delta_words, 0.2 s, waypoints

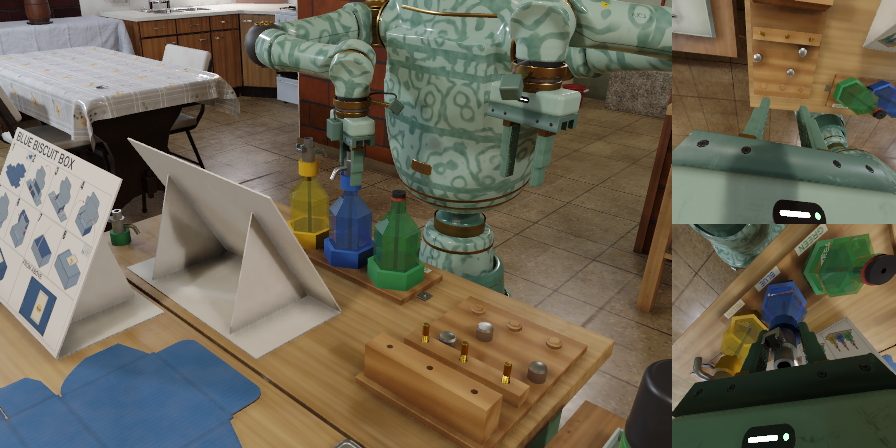R 32 397 1096, 0 100 0, 36 0 -93, 40. L 264 283 798, -2 100 0, -62 -1 78, 39. Base. Camera 590, 0 42 91, 100 -1 0

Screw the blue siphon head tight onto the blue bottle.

R right 0 tipaway 0 open 15 B500500500
